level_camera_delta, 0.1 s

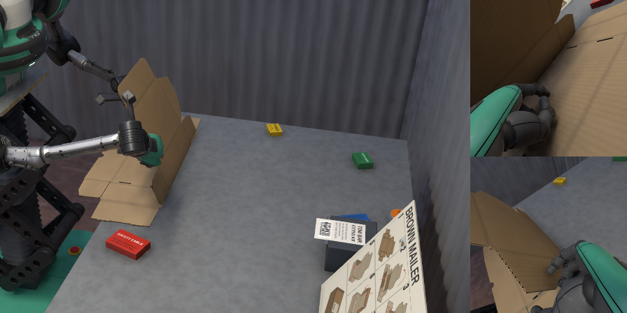R -221 799 1300, -56 62 55, 81 26 53, 33, tips 15 13 124, 15 78 125, 6 44 75, -10 40 66, -21 39 59. L -217 956 1560, 15 96 -23, -66 27 70, 0, tips 33 -78 94, 29 -111 121, 6 -40 64, -10 -38 59, -22 -38 54. Base. Camera 1727, 2 53 85, 100 -4 0

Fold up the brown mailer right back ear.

R543487498506527509499t500500500i500501500m500500500r500500500l501500500 L496513503505501504500t500500501i497523506m500500500r500500500l500500500 B500500500
